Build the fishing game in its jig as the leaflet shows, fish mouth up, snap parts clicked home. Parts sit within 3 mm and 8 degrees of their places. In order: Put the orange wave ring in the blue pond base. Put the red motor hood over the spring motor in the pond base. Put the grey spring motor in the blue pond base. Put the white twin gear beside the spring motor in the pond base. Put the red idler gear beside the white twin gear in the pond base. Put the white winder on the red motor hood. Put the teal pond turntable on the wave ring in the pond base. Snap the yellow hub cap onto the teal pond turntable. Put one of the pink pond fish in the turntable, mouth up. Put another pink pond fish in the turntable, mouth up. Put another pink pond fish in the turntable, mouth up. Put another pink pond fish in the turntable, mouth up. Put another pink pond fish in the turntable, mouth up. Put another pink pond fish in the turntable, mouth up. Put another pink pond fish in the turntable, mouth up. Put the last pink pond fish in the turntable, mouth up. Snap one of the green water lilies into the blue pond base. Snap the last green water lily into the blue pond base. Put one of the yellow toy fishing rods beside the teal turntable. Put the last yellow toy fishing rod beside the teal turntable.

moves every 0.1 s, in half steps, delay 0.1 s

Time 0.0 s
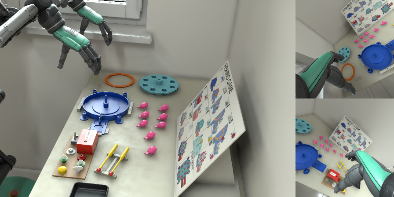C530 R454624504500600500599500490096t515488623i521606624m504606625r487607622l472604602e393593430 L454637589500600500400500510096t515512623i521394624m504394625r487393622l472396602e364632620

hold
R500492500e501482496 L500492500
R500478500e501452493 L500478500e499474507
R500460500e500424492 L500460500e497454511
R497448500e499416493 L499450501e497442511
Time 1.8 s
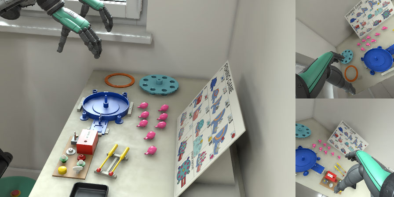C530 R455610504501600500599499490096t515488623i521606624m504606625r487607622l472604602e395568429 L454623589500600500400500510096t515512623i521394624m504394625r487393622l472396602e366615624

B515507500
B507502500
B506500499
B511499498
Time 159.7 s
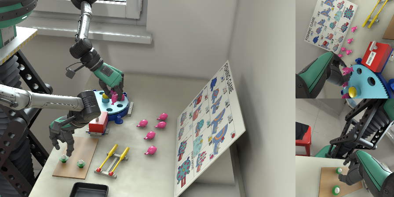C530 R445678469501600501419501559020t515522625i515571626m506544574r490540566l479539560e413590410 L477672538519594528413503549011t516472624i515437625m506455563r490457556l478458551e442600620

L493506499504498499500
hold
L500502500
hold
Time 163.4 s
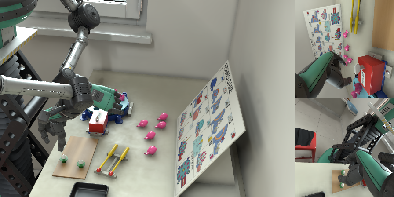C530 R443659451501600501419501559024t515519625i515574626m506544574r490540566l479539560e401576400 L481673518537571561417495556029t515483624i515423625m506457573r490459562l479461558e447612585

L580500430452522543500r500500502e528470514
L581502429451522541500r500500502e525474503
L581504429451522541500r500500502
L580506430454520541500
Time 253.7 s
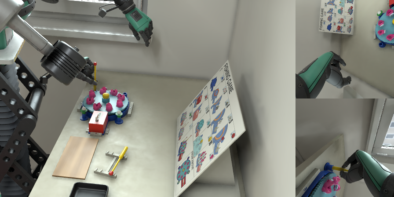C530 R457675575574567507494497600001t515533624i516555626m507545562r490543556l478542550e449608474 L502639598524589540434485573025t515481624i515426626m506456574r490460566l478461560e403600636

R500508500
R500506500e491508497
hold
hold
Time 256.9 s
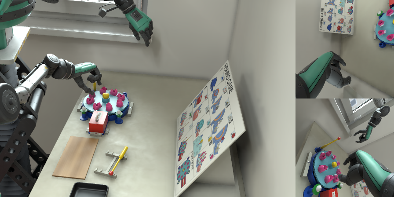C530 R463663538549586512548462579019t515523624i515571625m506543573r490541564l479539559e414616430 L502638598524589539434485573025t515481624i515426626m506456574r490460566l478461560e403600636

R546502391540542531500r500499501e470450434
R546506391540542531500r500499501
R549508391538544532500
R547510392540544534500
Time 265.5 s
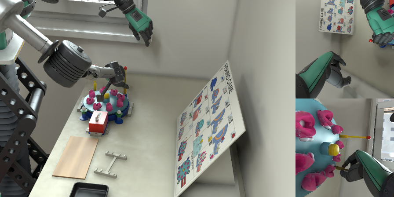C530 R487676571555566551433499574001t515535624i516557625m506545563r490543556l478542551e454602461 L502639598524589540434485573025t515481624i515426626m506456574r490460566l478461560e403600636

hold
R500500500
hold
Rt502509498i501492498
R500500500t500503499i500497499
R501502501t500499500i500501500
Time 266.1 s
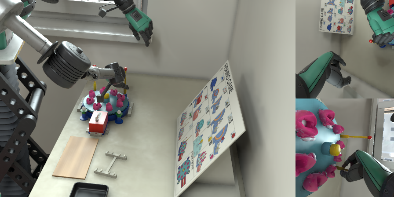C530 R488676571555566551433499574001t515535624i516558625m506545563r490543556l478542551e454602461 L502639598524589540434485573025t515481624i515426626m506456574r490460566l478461560e403600636

Rt500498500
R499498499t500498500i500502500
R494488492t500498500i500502500
R491474483t500495500i499506500m500500502r500499501l500499501
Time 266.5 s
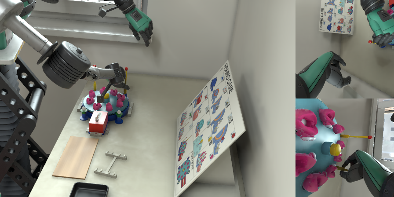C530 R488676571555566551433499574004t515533624i516559625m506545563r490543556l478542551e454603461 L502639598524589540434485573025t515481624i515426626m506456574r490460566l478461560e403600636

R491452466t500490500i499511500m500499505r500499502l500500503
R490432448m500499504r500498506l500499504
R495422436m500498505r500499504l501497504
R499426435m500498504r500499506l501498505
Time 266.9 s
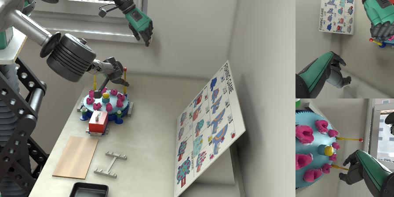C530 R486667564556566551433499574017t515525624i515569625m506544567r490542558l478541554e459592453 L502639598524589539434485573025t515481624i515426626m506456574r490460566l478461560e403600636

R504446450m500500503r500499505
R504468470m500500502
R503486486m500500502r500500502l500500502
R501496493m500500502
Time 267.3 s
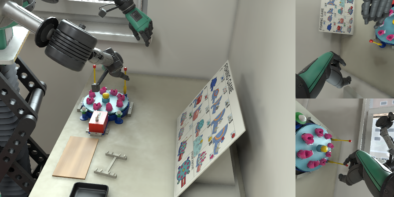C530 R486656554555566551433499574019t515523624i515571625m506543571r490540565l478539558e461581442 L502638598524589540434485573025t515481624i515426626m506456574r490460566l478461560e403600636

hold
Rm500501501
Rm500501501
hold
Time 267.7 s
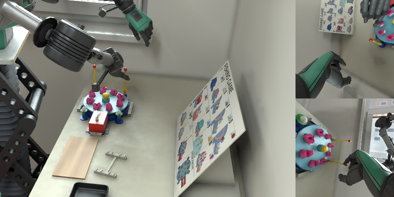C530 R486655553555566551433499574019t515523624i515571625m506543573r490540566l478539560e460581441 L502639598524589540434485573025t515481624i515426626m506456574r490460566l478461560e403600636

Rt500503500i500497500
R491500494t500505500i500495500
R482504487497496500500t500505500i500495500
R476512482487484504500t500505500i500495500
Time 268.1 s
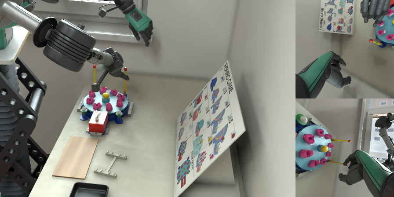C530 R486655553555566551433499574016t515525624i515569626m506543574r490540566l478539560e460581441 L502639598524589540434485573025t515481624i515426626m506456574r490460566l478461560e403600636

R473520482477468506500t500504500i500495500
R477522486470458507500t500504500i500495500
R483520489466452509500t500504500i500494500
R487518493465450510500t500504500i501494500
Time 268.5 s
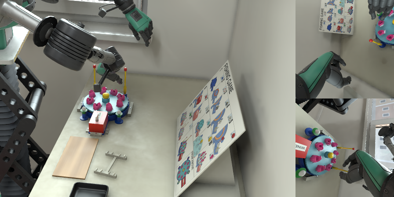C530 R480659549543575550420506560007t515531624i516563626m506543574r490540566l478539560e461580442 L502638598524589540434485573025t515481624i515426626m506456574r490460566l478461560e403600636

R487518493465450510500t500504500i501494500
R487518493465452510500t500504500i501494500
R487520493463452509500t500505500i501494500
R487522496463450509500t499505500i500495499
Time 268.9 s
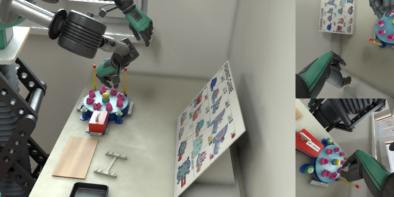C530 R476664547521589541404510525000t515535624i516555626m506543574r490540566l478539560e466578456 L502639598524589540434485573025t515481624i515426626m506456574r490460566l478461560e403600636

R489522497463450509500t500505500
R489522497466454509500
R490522499470460507500t501505498i501494498l501500499
R494516500479472504500m500500497r500500497l501500497
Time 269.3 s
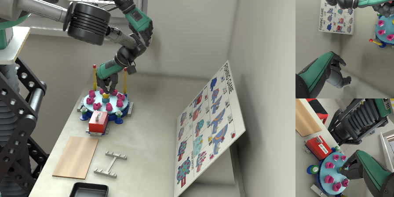C530 R473669546503597522401506488000t515540625i516552626m506543574r490540566l478539560e467579476 L502639598524589540434485573025t515481624i515426626m506456574r490460566l478461560e403600636

R497510500486482503500
Rm500500497r500500497l500500497e490516521
R500502500497496500500m500500497r500501498l500501498
Rr500501498
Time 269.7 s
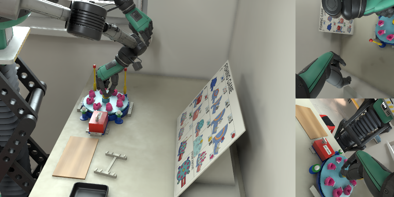C530 R472671545498599511404501473000t515540624i517551625m506543571r490540563l479539557e463582487 L502639598524589540434485573025t515481624i515426626m506456574r490460566l478461560e403600636

R500500500
Rl500500499
Rt500504499i501496499
R500502500m500500499
R499514501499500499500e492518503
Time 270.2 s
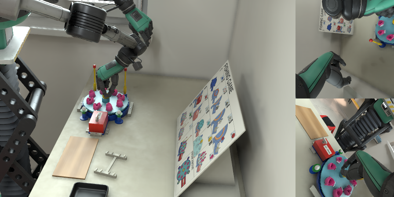C530 R472671545498599511404501473000t515540624i517551625m506543569r490541561l479540555e463583487 L502639598524589540434485573025t515481624i515426626m506456574r490460566l478461560e403600636

R496526501e486532506
R496532501e483532509
R499528499e485524510
R500518500e487518507
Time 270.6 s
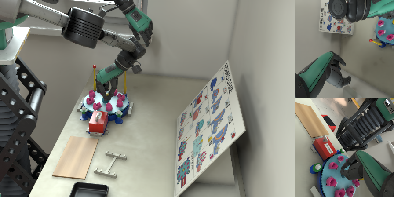C530 R472676545498599510404501473000t515539624i517551625m506543568r490541561l479540555e461588488 L502639598524589540434485573025t515481624i515426626m506456574r490460566l478461560e403600636

R500510500e493512501
R500504497e496508496
R501500493e500506492
R501496493t500503499e500504489
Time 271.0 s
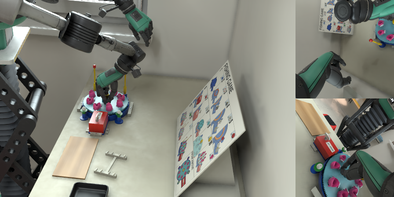C530 R472679545498599510404501473000t515539624i517551625m506543568r490541561l479540555e459591489 L502639598524589540434485573025t515481624i515426626m506456574r490460566l478461560e403600636

R500496494e500506489
R501494496e500506492
R503496497t500504498i500497499e499506493
hold
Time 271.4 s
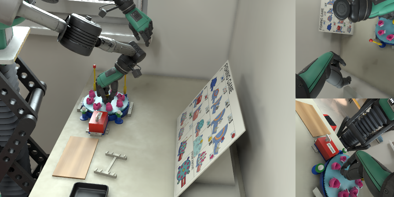C530 R472678544498599510404501473000t515539624i517550625m506543568r490541561l479540555e459592487 L502639598524589540434485573025t515481624i515426626m506456574r490460566l478461560e403600636

hold
Ri501497499
hold
hold
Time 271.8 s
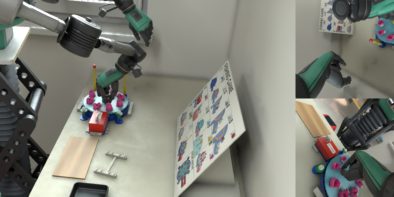C530 R472678544498599510404501473000t515539624i517550625m506543568r490541561l479540555e459592487 L502639598524589540434485573025t515481624i515426626m506456574r490460566l478461560e403600636

R499500499
hold
R501498496t500503499e496508493
R500496494e496510490
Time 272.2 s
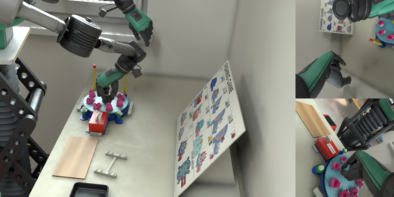C530 R472678544498599510404501473000t515539624i517551625m506543568r490541561l479540555e459592486 L502639598524589540434485573025t515481624i515426626m506456574r490460566l478461560e403600636

hold
R501498499
hold
hold
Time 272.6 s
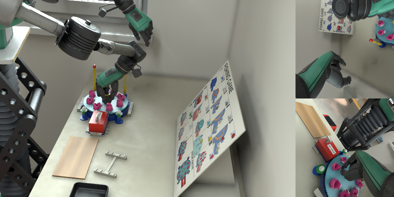C530 R472678543498599510404501473000t515539624i517550625m506543568r490541561l479540555e458594485 L502638598524589540434485573025t515481624i515426626m506456574r490460566l478461560e403600636

hold
R500500500
R499500501
R497500503e494510500
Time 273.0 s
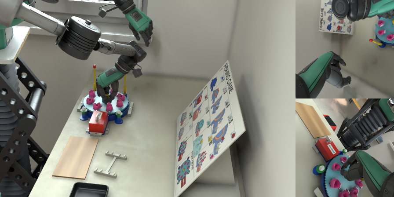C530 R472677543498599510404501473000t515539624i517550625m506543568r490541561l479540555e458593485 L502639598524589540434485573025t515481624i515426626m506456574r490460566l478461560e403600636

Re492514500
R497500503
R499498504
R499492507
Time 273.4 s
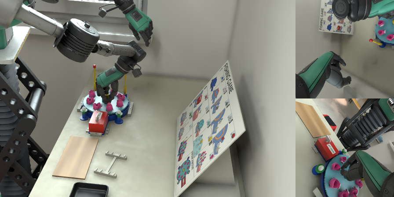C530 R472678544498599510404501473000t515539624i517550625m506543568r490541561l479540555e457595486 L502638598524589540434485573025t515481624i515426626m506456574r490460566l478461560e403600636

R499484507
R497472506
R499466504
R499474501
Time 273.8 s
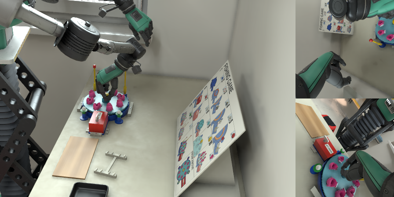C530 R472674545498599510404501473000t515539624i517550625m506543568r490541561l479540555e458594485 L502639598524589540434485573025t515481624i515426626m506456574r490460566l478461560e403600636

hold
hold
hold
R500488497t501500500i500501500m500500501
